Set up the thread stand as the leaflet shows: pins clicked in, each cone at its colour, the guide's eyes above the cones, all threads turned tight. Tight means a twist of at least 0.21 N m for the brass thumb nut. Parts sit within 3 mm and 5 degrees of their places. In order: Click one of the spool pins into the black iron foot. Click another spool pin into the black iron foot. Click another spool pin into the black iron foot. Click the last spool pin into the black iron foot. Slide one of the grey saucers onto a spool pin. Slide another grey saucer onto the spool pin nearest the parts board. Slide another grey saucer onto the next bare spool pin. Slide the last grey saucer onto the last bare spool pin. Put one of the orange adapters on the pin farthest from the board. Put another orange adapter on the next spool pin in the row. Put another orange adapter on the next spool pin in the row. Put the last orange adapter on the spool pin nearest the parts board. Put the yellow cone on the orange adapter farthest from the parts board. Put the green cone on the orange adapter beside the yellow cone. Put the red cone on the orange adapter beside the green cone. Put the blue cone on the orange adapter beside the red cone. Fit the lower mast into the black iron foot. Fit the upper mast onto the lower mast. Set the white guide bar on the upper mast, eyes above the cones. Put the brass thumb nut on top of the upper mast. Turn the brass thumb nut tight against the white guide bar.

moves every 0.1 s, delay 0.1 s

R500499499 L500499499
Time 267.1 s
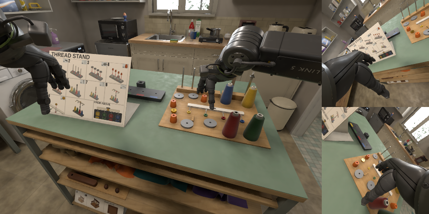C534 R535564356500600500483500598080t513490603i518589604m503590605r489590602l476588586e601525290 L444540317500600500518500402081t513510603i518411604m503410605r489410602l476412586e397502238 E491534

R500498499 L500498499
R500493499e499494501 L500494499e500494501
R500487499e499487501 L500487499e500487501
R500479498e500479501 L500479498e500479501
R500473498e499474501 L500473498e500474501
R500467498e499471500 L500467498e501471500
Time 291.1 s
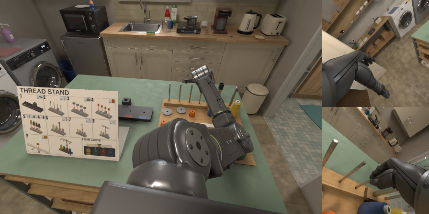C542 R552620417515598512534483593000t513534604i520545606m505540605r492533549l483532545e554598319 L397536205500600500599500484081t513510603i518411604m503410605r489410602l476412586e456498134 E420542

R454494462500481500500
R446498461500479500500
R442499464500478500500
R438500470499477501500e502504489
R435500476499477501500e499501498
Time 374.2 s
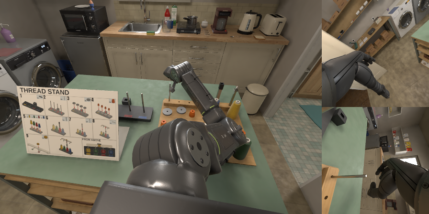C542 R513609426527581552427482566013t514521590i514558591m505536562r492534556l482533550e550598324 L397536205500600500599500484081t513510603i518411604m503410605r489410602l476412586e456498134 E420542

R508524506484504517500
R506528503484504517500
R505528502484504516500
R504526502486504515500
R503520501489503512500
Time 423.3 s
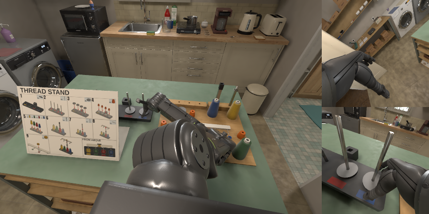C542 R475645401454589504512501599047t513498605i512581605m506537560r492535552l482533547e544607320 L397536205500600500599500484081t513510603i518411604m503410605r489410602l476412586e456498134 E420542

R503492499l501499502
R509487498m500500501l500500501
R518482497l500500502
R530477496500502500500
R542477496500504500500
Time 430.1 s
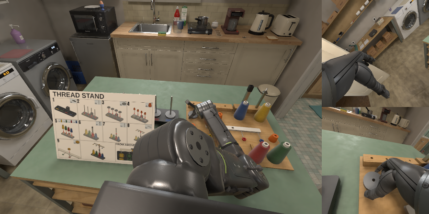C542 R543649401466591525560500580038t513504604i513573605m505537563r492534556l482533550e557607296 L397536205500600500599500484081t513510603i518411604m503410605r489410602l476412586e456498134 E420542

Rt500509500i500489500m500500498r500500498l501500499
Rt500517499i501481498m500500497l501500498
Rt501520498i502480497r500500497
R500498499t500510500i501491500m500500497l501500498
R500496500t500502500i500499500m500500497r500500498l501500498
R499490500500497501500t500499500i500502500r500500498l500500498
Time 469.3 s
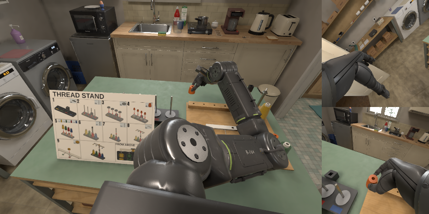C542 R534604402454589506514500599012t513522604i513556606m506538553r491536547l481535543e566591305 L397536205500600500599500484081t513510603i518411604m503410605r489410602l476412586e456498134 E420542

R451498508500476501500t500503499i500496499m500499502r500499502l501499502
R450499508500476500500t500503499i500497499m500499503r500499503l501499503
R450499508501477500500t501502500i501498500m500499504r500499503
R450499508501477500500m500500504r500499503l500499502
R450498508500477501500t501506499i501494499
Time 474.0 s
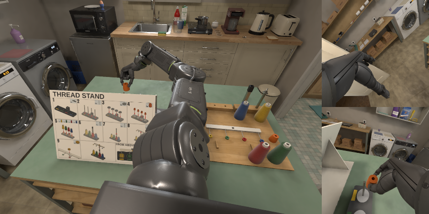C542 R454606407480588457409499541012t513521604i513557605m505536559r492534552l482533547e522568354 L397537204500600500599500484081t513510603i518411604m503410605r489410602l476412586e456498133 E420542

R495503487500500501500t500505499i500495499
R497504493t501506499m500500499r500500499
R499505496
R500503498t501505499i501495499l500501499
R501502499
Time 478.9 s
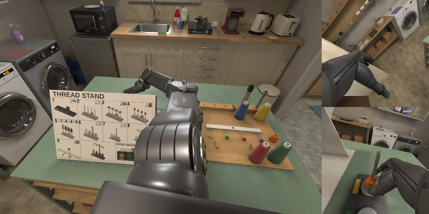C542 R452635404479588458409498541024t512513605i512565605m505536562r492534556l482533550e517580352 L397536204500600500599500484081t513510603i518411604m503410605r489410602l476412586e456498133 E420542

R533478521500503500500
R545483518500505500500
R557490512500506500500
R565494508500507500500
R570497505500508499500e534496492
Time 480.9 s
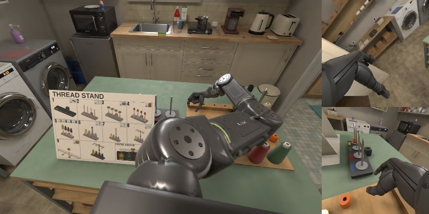C542 R539632392465589469434500575024t512513605i512565605m505536562r492534556l482533550e566580317 L397536204500600500599500484081t513510603i518411604m503410605r489410602l476412586e456498134 E420542

R496515460499505501500e504526454
R496511473
R498506486
hold
hold
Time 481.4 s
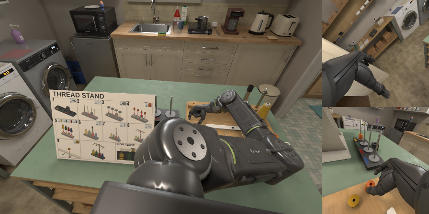C542 R538638377463588472439500579024t512513605i512565605m505536562r492534556l482533550e570589299 L397536205500600500599500484081t513510603i518411604m503410605r489410602l476412586e456498134 E420542

hold
hold
hold
R500499499500501500500
hold
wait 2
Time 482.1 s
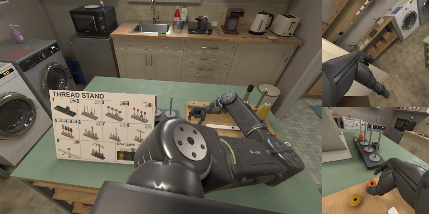C542 R538638376462588471440500580024t512513605i512565605m505536562r492534556l482533550e570590299 L397536205500600500599500484081t513510603i518411604m503410605r489410602l476412586e456498134 E420542

hold
R499500500
hold
R499501501
hold
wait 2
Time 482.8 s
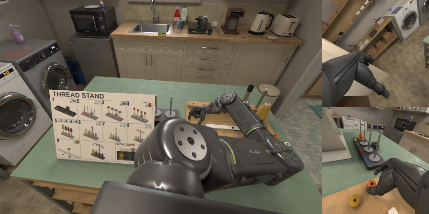C542 R538638376462588471440500580024t512513605i512565605m505536562r492534556l482533550e570590299 L397536205500600500599500484081t513510603i518411604m503410605r489410602l476412586e456498134 E420542

R500501499t500502499
R500504499t500501499i500499500
R501509499t500501500
R501512499
R501513499
R500512499
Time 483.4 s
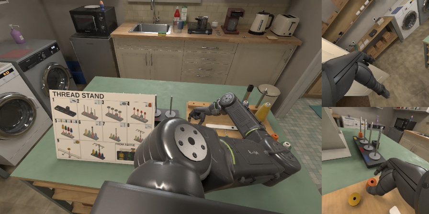C542 R538641376462588471440500580023t512515605i512564605m505536562r492534556l482533550e569591299 L397536205500600500599500484081t513510603i518411604m503410605r489410602l476412586e456498134 E420542

R500510499
R500506499
R500503499
hold
hold
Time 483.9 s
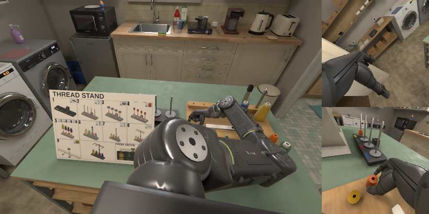C542 R538645376462588471440500580022t512515605i512564605m505536562r492534556l482533550e568593299 L397536205500600500599500484081t513510603i518411604m503410605r489410602l476412586e456498134 E420542

hold
Rt500503500i500498500
Rt500506500i500495500
hold
Rt500505500i500496500
Rt500502499
Rt501507498i501493499m500500499r500500499l500500499
R500499500t501513497i502488497m500500497r500500497l500500498
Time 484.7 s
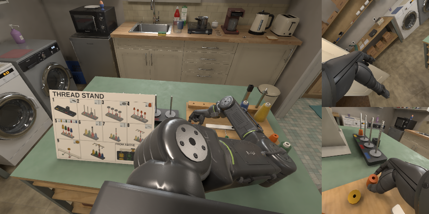C542 R538645376462588471440500580014t513521605i513559605m505536562r492534556l482533550e568593299 L397536205500600500599500484081t513510603i518411604m503410605r489410602l476412586e456498134 E420542

R499496500t501515496i502485496
R498492501500499500500m500500497l501500498
R494482502501498500500m500500497r500500498l501500498
R490471505501496500500r500500498
R483459509502494500500t501513497i501487497m500500497r500500498l500500498
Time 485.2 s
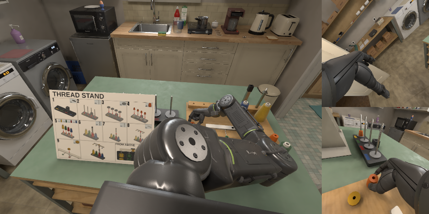C542 R538643377462588471439500579010t513523604i513557605m506536558r492534552l483533547e568592300 L397536205500600500599500484081t513510603i518411604m503410605r489410602l476412586e456498134 E420542

R477450512502492499500t501512497i501488497r500500498l500500498
R473444514502491499500t501511497i502489497m500500497r500500498
R471442515502490499500t501508498i502492498r500500498l500500498
R470443516502490500500t500506499i501494499m500501499l500501499
R468446517502489500500t500504499i500496499r499501499e492484533
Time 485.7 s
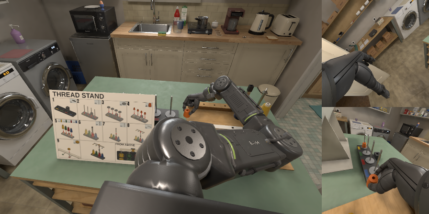C542 R529622382467589470431499572011t513523604i513557605m506536554r492534549l482533545e570584306 L397536205500600500599500484081t513510603i518411604m503410605r489410602l476412586e456498134 E420542

R463455520501489500500m500501501
R457466523500490501500t500504499i500496499m500500502r500501501l500500501
R450479527498490501500m500500502
R445489530497490501500t501507499i501493499
R442495532497490500500t501508498m500500499r500501499l500501499
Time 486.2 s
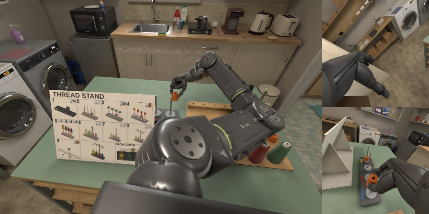C542 R513605390472590466421498561012t513522604i512558605m506537555r492535549l482534545e564578323 L397536205500600500599500484081t513510603i518411604m503410605r489410602l476412586e456498134 E420542

R441498532498490500500t501509498i502491498
R441499532499490500500t500507498i501492498
R442500531500490500500t500505499i501494499e447484543
R449501527501492500500t500504499i500496499m500500501r500500501l500499501e450483537
R457502523501493500500m500500502r500499502
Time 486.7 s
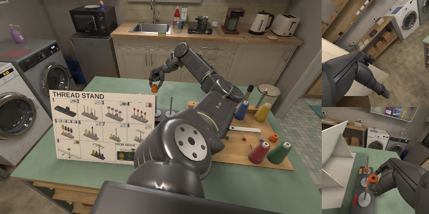C542 R488604403478588458412500547012t513523604i513557605m506537554r492536548l482535544e544573343 L397536204500600500599500484081t513510603i518411604m503410605r489410602l476412586e456498133 E420542

R472502515l501499502
R484502509m500500502
R494501504501499500500t501506499i501493499m500500501
Rt500508498i501492498m500500499r500500499l500501499
R500500499501500500500
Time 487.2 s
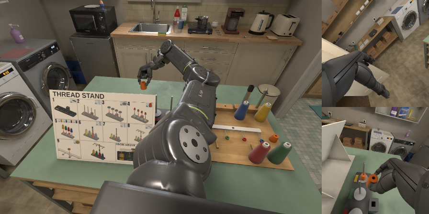C542 R476605410480588456409500542012t513522604i513558605m506537557r492535550l482534546e531568351 L397536204500600500599500484081t513510603i518411604m503410605r489410602l476412586e456498133 E420542

Rt500507499i501493499r499501498
Ri501494499
hold
Rt501505499i501495499
Rt500504499i500496499m500500501r500499501
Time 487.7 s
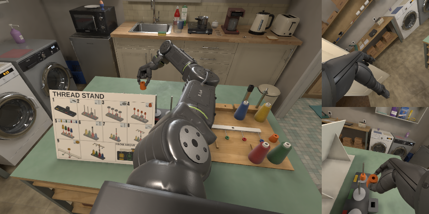C542 R475606410480588457409500542012t512523605i513558605m506537555r491535549l482535545e530568351 L397536204500600500599500484081t513510603i518411604m503410605r489410602l476412586e456498133 E420542

Rt500503499i500497499m500500502r500499502l500499501
Rt500503499r500499503l500499502
Rt500502500i500498500m500500503
Rt501504499i501496499r500500502l501500502
Rt501508498i501492498m500500501r500501500l501500500
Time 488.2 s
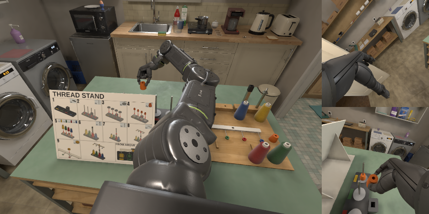C542 R475606410480588457409500542012t512522605i512558605m506537558r491534551l482534546e530568351 L397536204500600500599500484081t513510603i518411604m503410605r489410602l476412586e456498133 E420542

Rt501506499i501493499m500500498r500501499l501500499
R502498498t501507499r500500498
Rt501509498i501491498m500500497r500500498l500500498
Rt501507498i501493498r500500498
R501499498t500505499i500495499l500501499
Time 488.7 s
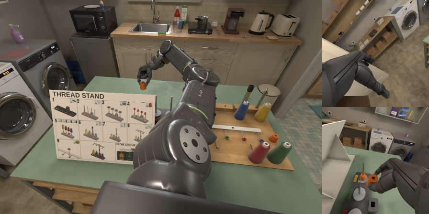C542 R476605410480588457409500542011t513523605i513557605m506537556r491535550l482534546e531568351 L397536204500600500599500484081t513510603i518411604m503410605r489410602l476412586e456498133 E420542

Rt500504499i500496499
Rt500503499i500497499m500500502r500500501l500500501
Ri501498500r500500502l500499502
R500499497t500502500m500500503r500499503
R499499493t500506499i501494499
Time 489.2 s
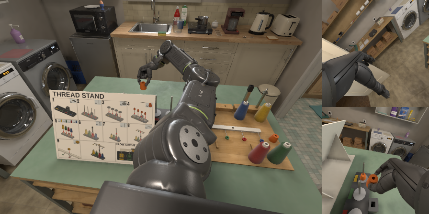C542 R476605410480588457409500542012t513522604i512558605m506537557r492535550l482534546e531568351 L397536204500600500599500484081t513510603i518411604m503410605r489410602l476412586e456498133 E420542

R497499487t500508498i501491498m499500500r500500499l501500500
R495499480t500506499i500494499m500500498l501501499
R494500476t500505499i500495499
R494502477501500501500t500503499i500496499m500500499
R495503482i500497499m500500501r500500501l500499501
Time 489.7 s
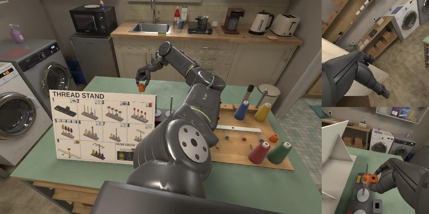C542 R474606405481588457409500542012t513523605i513558605m506537557r492534551l482534546e536571349 L397536204500600500599500484081t513510603i518411604m503410605r489410602l476412586e456498133 E420542

R497505489t500503500m500500502r500500502e507502496
R499505495m500500503l500499502
R500504498t500507499i501494499m500500501l500500501
R501502499t500506498m500500499r500500499l500501499
Rt500505499i501495500
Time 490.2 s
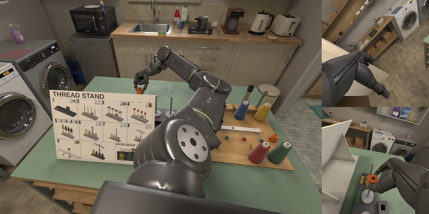C542 R472608400480589458409499542012t512522605i512558605m506536559r492534552l482533547e539573346 L397537205500600500599500484081t513510603i518411604m503410605r489410602l476412586e456498134 E420542

Rt500503499i500496499
R501499498i500497499m500500501r500500501l501500501
Rt500502499m500500502l501499501
Ri501498500l501499502
Rt501505499i501495499r500500501
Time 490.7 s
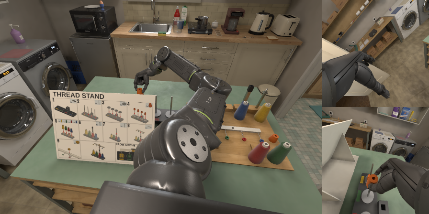C542 R472608400480589458409499542012t512522604i512558605m506536558r492534552l482534547e539573346 L397537204500600500599500484081t513510603i518411604m503410605r489410602l476412586e456498134 E420542

Rt501510498i501491498m500501499r500500499l500500499
Rt501512497i501488497m500500498r500500498l500500498
R501503499m500500497
R500508499t501510498i502490498r500500498l500500498
R500517499t501508498i502491498m500500497r500500498
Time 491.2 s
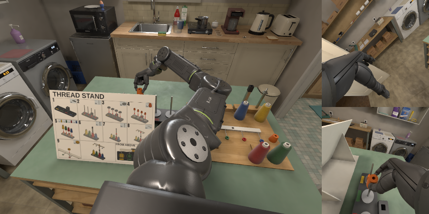C542 R472609400480589458409499542011t513523604i512557605m506536557r492534551l482533546e539573346 L397537204500600500599500484081t513510603i518411604m503410605r489410602l476412586e456498134 E420542

R500524499t500507499i501493499r500500498l500501498
R500530499t500505499i500494499m500501499r500501499l500501499
R500533500t500504499i500496499m500501501l500501500
R500534499t501503499m500500502r500500501l500500501
R500534500i501497499m500500503r500500502l500500502e492508502
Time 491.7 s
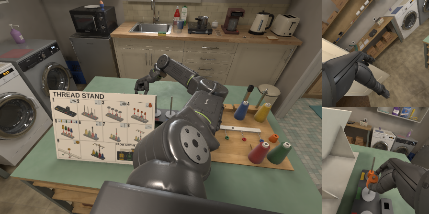C542 R472619400480588458409499541012t512523604i512558605m506537555r492535549l482534544e537577346 L397537204500600500599500484081t513510603i518411604m503410605r489410602l476412586e456498134 E420542

R500534499t501502500m500500503r500499503l501499503
R500533500t500505499i500496499
R500529499t501509498i501492498l501500500
R500524499t501511497i501490498m500500498r500501498l500500498
R501516499r500500498
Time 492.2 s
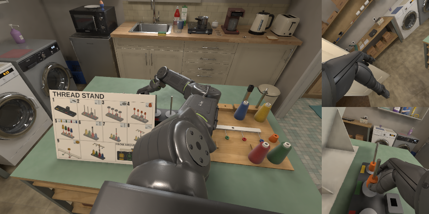C542 R471634401480588458409499541012t513522604i513557605m506537558r492534552l483533547e534581346 L397536204500600500599500484081t513510603i518411604m503410605r489410602l476412586e456498134 E420542

R501509499m500500497r500500498l500500498
Rt500509498i501492498r500500498
Rt500507499i501493499m500500498l500501499
Rt500505499i501495499m500500499r499501499
Rt500504499i500496499m500500501r499501501l500500501
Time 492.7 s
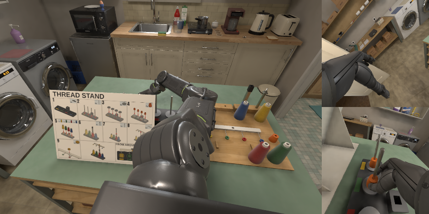C542 R471638401480588458409499542011t513523604i513557605m506537554r492534549l482534544e532583346 L397536204500600500599500484081t513510603i518411604m503410605r489410602l476412586e456498134 E420542

Rt500503499i500497499m500500502
Rm500500503r500500502l500499502
Rt500502500i500499500m500500501r500500501l500500501
Rt500501500i501500500m500500498r500500499l500500499
Rt500499500i500501500m500500498
Rt500498500i500502500
Rt500498500i500502500
